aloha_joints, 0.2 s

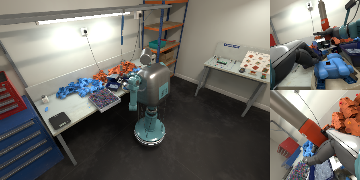R joints 42 13 -40 77 106 -20 14, 597 54 174, -1 100 0, 100 1 0, 14, tips 25 4 123, 19 35 106, 6 31 74. L joints 1 13 -43 123 -51 -53 84, 454 55 86, 62 -34 -70, -78 -37 -51, 0, tips 14 -44 123, 22 -50 126, 4 -49 125. Torso joints 253. Base. Camera -718 1027 1110, 57 -57 -59, -71 -70 -1
[0.020, 0.228, -0.746, 2.155, -0.889, -0.927, 1.472, 0.00, 0.014, -0.044, 0.123, 0.022, -0.050, 0.126, 0.004, -0.049, 0.125, 0.728, 0.224, -0.704, 1.346, 1.846, -0.345, 0.250, 0.14, 0.025, 0.004, 0.123, 0.019, 0.035, 0.106, 0.006, 0.031, 0.074, 0.253, 0.000, 0.000, 0.000]

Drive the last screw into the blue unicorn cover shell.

[0.021, 0.229, -0.745, 2.146, -0.883, -0.925, 1.474, 0.00, 0.016, -0.047, 0.122, 0.021, -0.044, 0.123, 0.004, -0.046, 0.124, 0.715, 0.208, -0.682, 1.325, 1.861, -0.365, 0.209, 0.16, 0.026, 0.004, 0.123, 0.019, 0.035, 0.106, 0.006, 0.034, 0.065, 0.252, 0.000, 0.000, 0.000]
